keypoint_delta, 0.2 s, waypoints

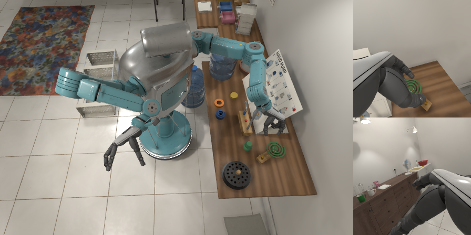R -198 727 240, 6 51 -86, -95 -24 -21, 96, tips 15 -12 123, 21 106 124, 4 106 125. L 421 908 445, -3 83 -56, -99 -11 -10, 28, tips 15 -17 124, 15 -76 125, 6 -44 74. Base. Camera 1153, -2 86 51, 100 3 0

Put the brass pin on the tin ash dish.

R499500500501499500501499500 L473595504552494479556486505t500500500m500500500 B500500500
